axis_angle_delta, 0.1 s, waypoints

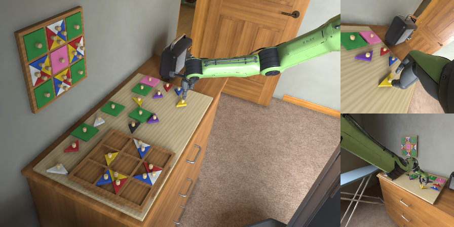R 383 -601 68, -3 -3 -100, -43 -90 4, 13, tips 15 27 125, 15 66 126, 6 44 74, -10 40 66. Base. Camera 911 375 802, -34 -71 -61, -93 35 11

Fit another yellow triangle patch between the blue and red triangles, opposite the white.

position: 0.0 0.1 -2.6; rotation: 0.58 -0.46 0.68 2.2; gripper: 1.3; thumb: 0.0 0.0 0.0; index: 0.0 0.0 0.0; middle: 0.0 0.0 -0.1; ring: 0.0 0.0 0.0
base: 0.0 0.0 0.0
